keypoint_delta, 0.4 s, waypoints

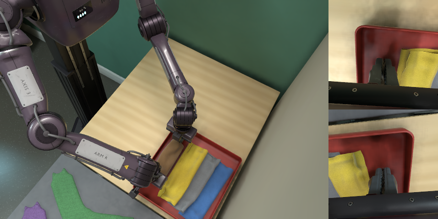R -18 1112 307, 8 99 12, -84 0 54, 4. L 88 1114 476, 0 100 1, 84 0 -54, 6. Base. Camera 1957, 2 88 48, 100 -2 0

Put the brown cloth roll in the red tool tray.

R500505500497501503504501498 L500506500496500501503500497 B500500500
